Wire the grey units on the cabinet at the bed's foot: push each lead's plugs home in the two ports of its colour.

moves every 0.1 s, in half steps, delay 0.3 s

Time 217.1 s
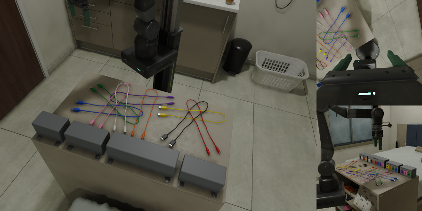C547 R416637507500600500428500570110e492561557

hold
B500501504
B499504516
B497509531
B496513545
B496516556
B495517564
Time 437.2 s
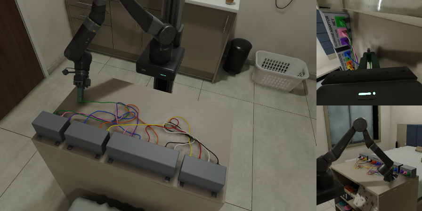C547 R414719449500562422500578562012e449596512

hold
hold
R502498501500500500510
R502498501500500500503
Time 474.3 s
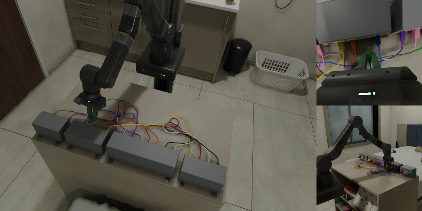C547 R438711414493598480406500535014e486593481

hold
hold
R501498502
hold
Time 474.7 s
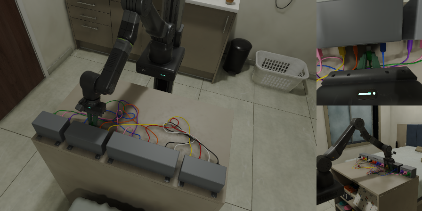C547 R438715411493597479405500531014e485597478

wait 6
R501498502
hold
hold
hold
R497498495500498500500
R494500490
R495500486
R495498486
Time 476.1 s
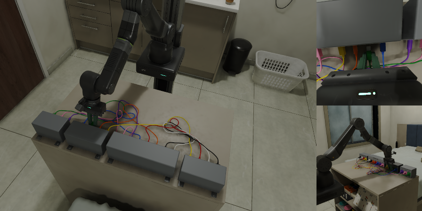C547 R438715411493598479405500531014e485597478

R498498491
hold
hold
hold
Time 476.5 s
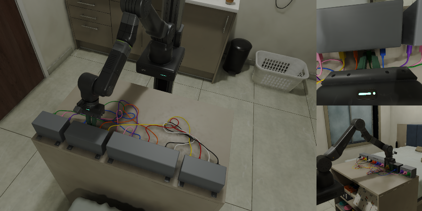C547 R437716408493598479405500530014e484599476

R494498484
R491498473
R492498477498500501500
hold
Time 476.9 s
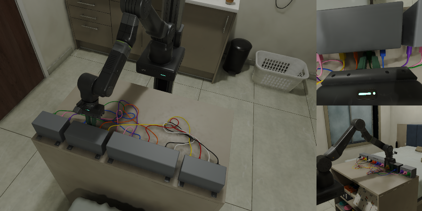C547 R436716407493598479405500530014e484599476

hold
R495498486
R499498496
R501498504
R500498500
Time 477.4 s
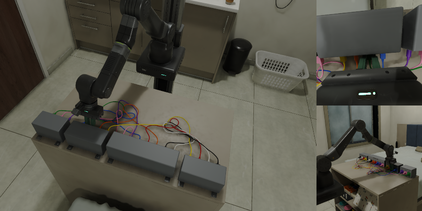C547 R436716406494598481405500530014e484601475

R499498496
R498498493
hold
hold
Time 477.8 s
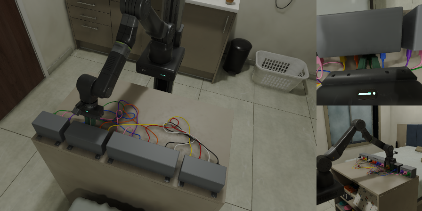C547 R436716406493598479405500530014e484600475

R499498498498500501511
R499498502
R501498502
hold
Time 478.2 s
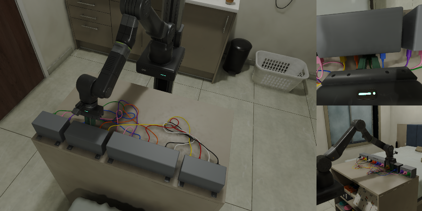C547 R436716406493598480405500530014e484600475

hold
hold
hold
hold
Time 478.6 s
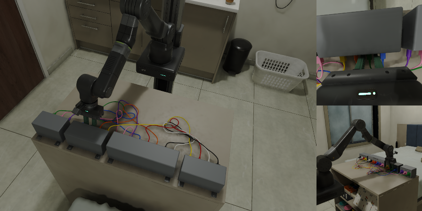C547 R436716406493597479405500530025e484600476

R502472507
R506444516498500501500
R522424533493500502500
R539422546491500502535
R558432560491500504500
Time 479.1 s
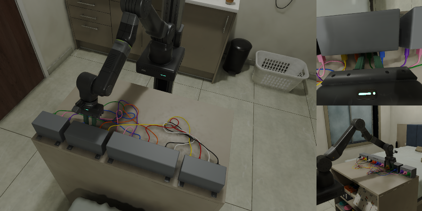C547 R436712407493597478405500530025e484598477

R574448572491500504500
R581454576489500503500
R579454576489500503500
R575456573491500502500
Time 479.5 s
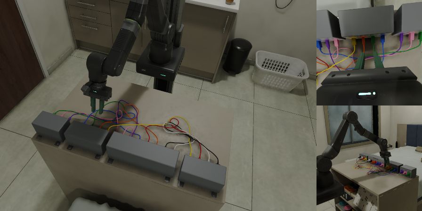C547 R446696418490595472405499530037e492583491

R570458569491500502500
R559466558493500502500
R544474543
R526484526498500499500
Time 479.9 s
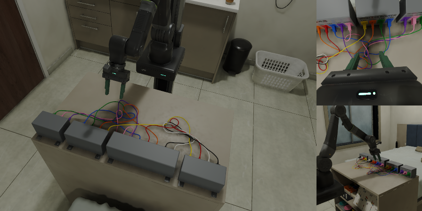C547 R463686434488593464405500530060e505570510

R513492514
hold
R502498501
hold
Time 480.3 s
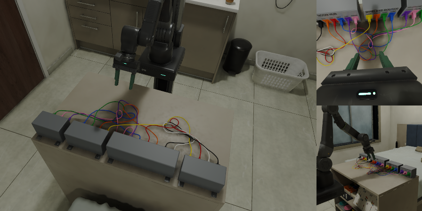C547 R472682443487591461405500530060e511564524

hold
hold
hold
hold
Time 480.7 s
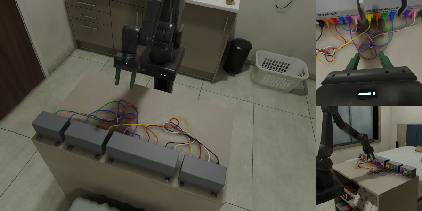C547 R472681443488591461405500530060e512564525

hold
hold
hold
hold
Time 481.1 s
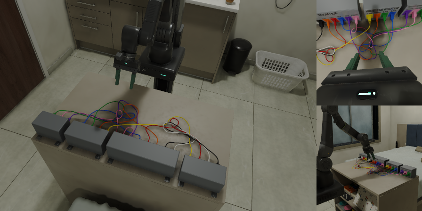C547 R472681443488591461405500530060e512564525

done
